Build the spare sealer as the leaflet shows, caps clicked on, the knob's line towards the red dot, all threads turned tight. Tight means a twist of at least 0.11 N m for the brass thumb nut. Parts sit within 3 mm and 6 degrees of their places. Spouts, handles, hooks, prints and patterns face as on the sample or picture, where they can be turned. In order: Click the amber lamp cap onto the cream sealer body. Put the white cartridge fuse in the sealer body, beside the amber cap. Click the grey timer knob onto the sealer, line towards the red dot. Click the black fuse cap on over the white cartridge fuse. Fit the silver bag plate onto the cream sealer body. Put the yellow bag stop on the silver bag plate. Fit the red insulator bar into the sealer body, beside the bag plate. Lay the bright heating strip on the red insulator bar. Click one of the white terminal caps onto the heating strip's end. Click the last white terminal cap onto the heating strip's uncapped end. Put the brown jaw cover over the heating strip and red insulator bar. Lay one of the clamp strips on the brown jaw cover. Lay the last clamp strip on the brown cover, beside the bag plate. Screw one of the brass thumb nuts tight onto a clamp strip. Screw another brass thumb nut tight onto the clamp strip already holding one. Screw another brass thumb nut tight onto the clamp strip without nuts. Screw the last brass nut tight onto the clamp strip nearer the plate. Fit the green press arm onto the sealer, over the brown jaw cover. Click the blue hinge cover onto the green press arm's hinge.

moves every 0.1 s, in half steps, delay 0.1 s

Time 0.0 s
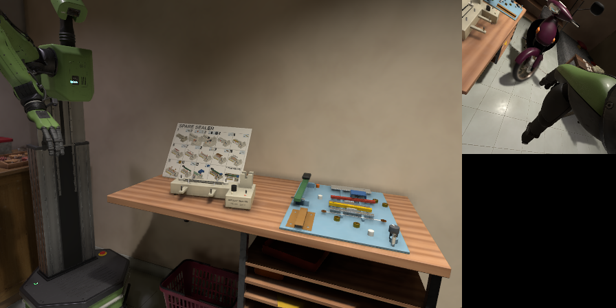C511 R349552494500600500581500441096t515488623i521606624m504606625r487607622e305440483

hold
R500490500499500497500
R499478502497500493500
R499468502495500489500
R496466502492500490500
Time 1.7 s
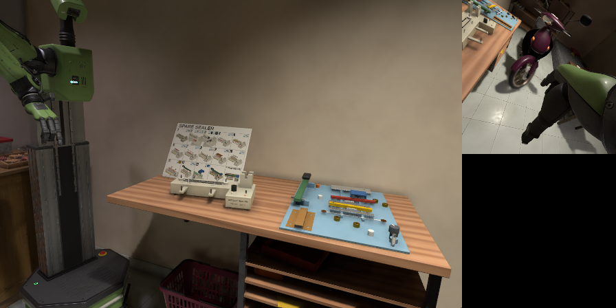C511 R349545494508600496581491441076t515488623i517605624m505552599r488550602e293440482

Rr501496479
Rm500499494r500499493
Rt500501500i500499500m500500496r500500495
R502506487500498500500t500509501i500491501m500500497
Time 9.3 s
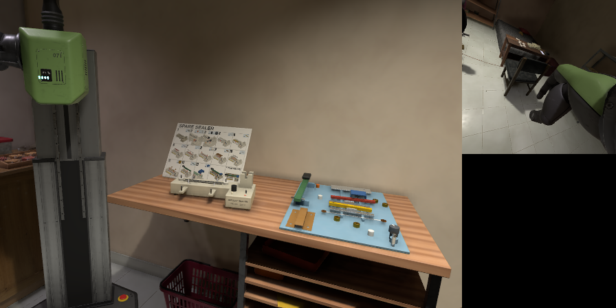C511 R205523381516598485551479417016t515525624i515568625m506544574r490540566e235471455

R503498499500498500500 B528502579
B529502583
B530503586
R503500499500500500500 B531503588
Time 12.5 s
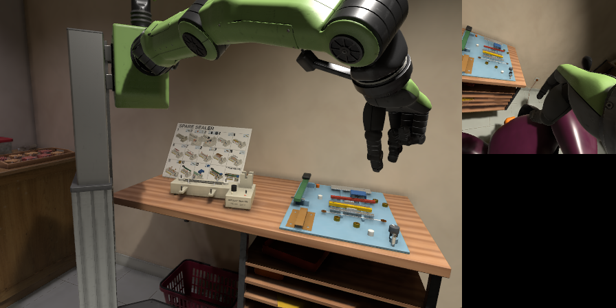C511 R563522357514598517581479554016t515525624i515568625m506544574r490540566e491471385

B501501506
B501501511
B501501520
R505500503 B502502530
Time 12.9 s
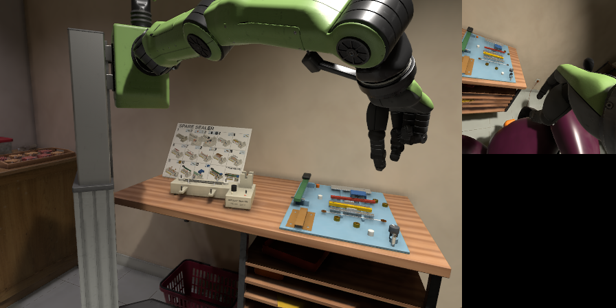C511 R566522360514597517580478556016t515525624i515568625m506544574r490540566e493471387

B504502538
R504500505 B505502545
B505502550
B506502557
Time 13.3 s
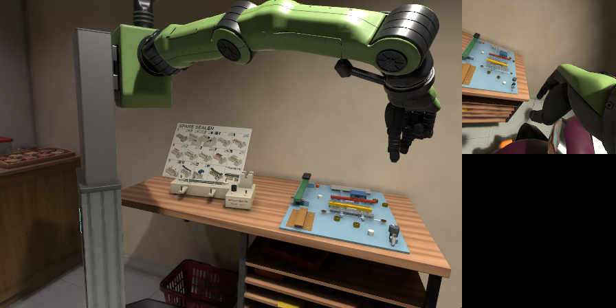C511 R583523380512597519573479565016t515525624i515568625m506544574r490540566e506471396

R499498502 B506502564
B507502569
B507502574
B507502579
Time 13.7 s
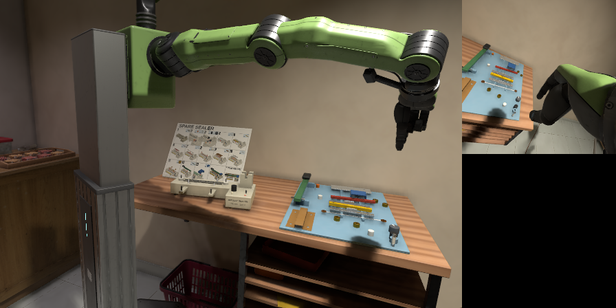C511 R604522416508597521559479578016t515525624i515568625m506544574r490540566e525471416

R501498503 B507502582
B507503584
B507503586
B507503585
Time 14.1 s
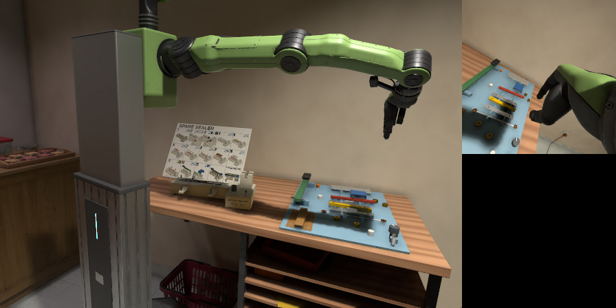C511 R621522465503598522539479590016t515525624i515568625m506544574r490540566e543471445

B507503584
B507503581
B506503578
R498500499 B506503575
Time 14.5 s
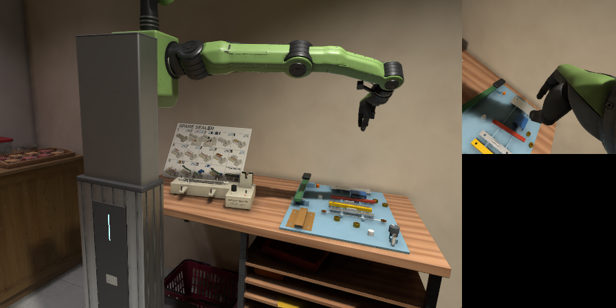C511 R625522516497598522516479596016t515525624i515568625m506544574r490540566e554471479

B506503570
B506503564
B505503556
R499498497 B504503550
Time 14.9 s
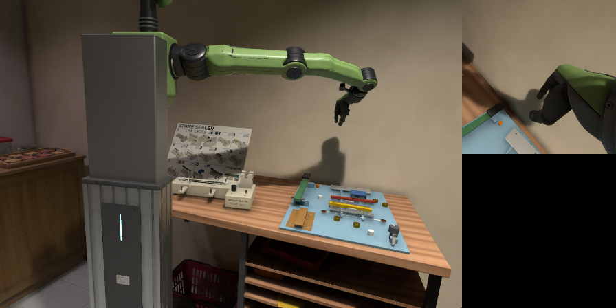C511 R619523557493598521497479598016t515525624i515568625m506544574r490540566e557471508

R501498496 B503503542
B503503534
R501500496 B502503524
B501503515
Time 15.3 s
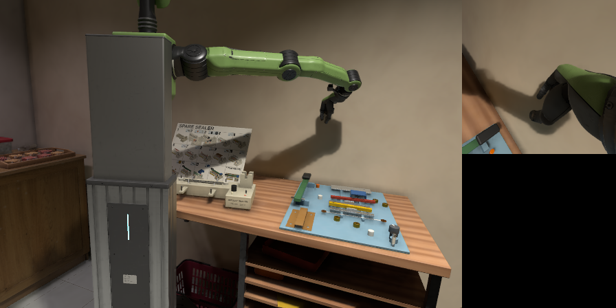C511 R612522579491598520486479597016t515525624i515568625m506544574r490540566e555471526

R501500496
hold
hold
hold
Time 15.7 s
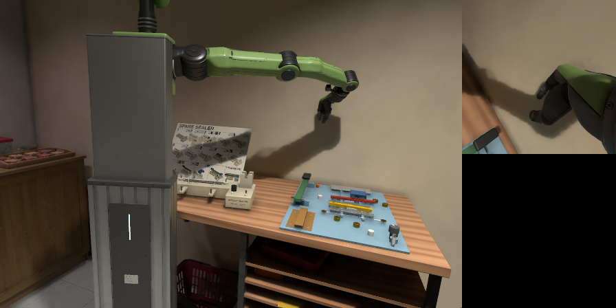C511 R611522581491598520485479597016t515525624i515568625m506544574r490540566e555471529

B500500500
R499504502
R498512499e500512500
R499522497e500524500
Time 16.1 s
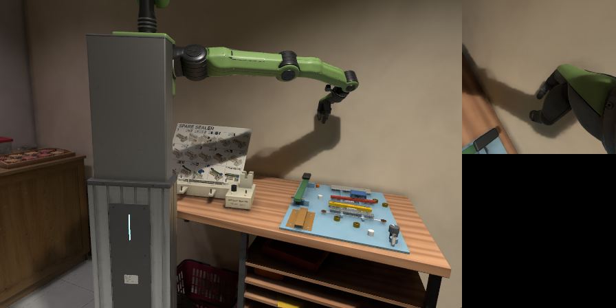C511 R611523581491598520485479596016t515525624i515568625m506544574r490540566e555471529

R500534500e500536500
R501542503e500542500
R500552500e501548498
R500556500e499550497
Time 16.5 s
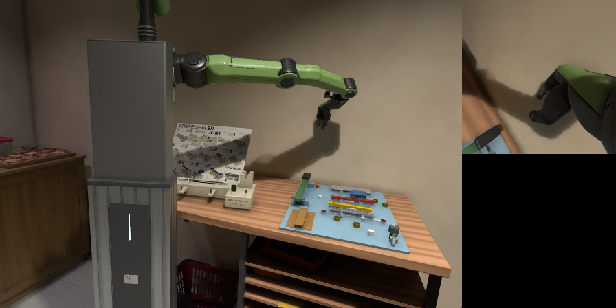C511 R611531582491598520485479597016t515525624i515568625m506544574r490540566e555478529

R500550500e501548498
R500546500e500546500
R500544500e500546500
R500548500e500546500
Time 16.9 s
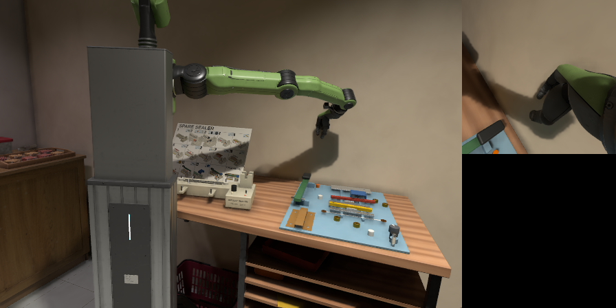C511 R611542581491598520485479597016t515525624i515568625m506544574r490540566e555488528

R500548500e500546500
R500546500e500546500
R500544500e500546500
R502546501e500546500
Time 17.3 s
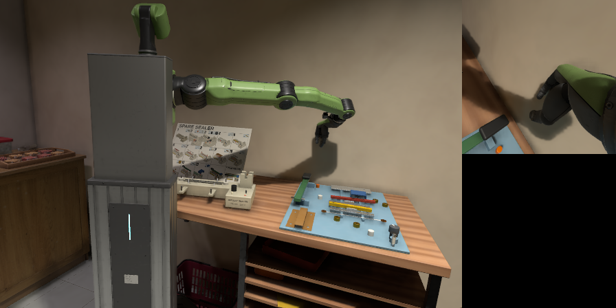C511 R611552581491598520485479597016t515525624i515568625m506544574r490540566e555498528

R502546501e500546500
R500546500e500546500
R500548500e500546500
R500548500e500546500
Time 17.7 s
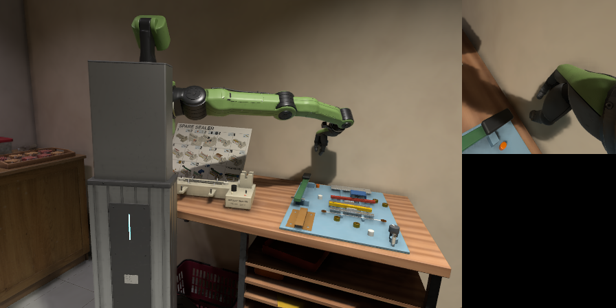C511 R611561581491598520485479597016t515525624i515568625m506544574r490540566e555508528

R500548500e500546500
R500544500e500546500
R500538500e501544503
R499528502e501536503
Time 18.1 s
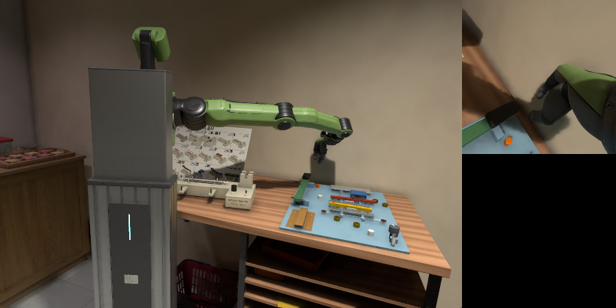C511 R611571581491598520485479597016t515525624i515568625m506544574r490540566e555518528

R499516502e499522502
hold
hold
hold
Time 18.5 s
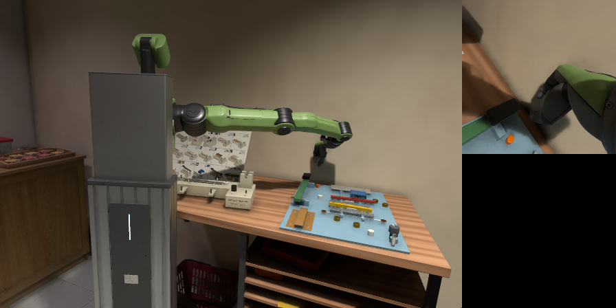C511 R611574581491598520485479597016t515525624i515568625m506544574r490540566e555523529

hold
R502508497497494493500
R505514492496490488500
R507526483492494490500
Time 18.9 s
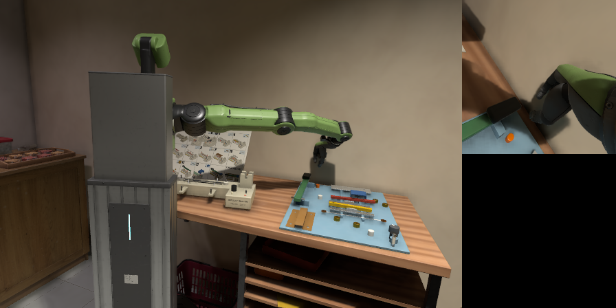C511 R611575581493598519482480596016t515525624i515568625m506544574r490540566e555523529

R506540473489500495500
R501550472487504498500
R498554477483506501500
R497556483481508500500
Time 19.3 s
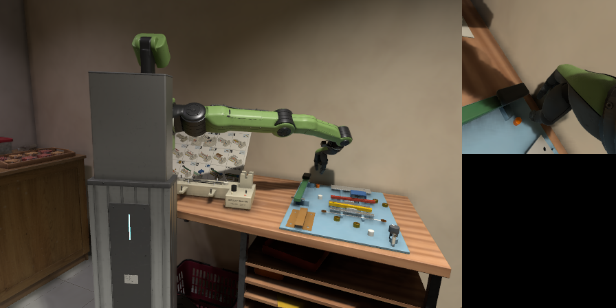C511 R612583576496599511481488598016t515525624i515568625m506544574r490540566e555524528

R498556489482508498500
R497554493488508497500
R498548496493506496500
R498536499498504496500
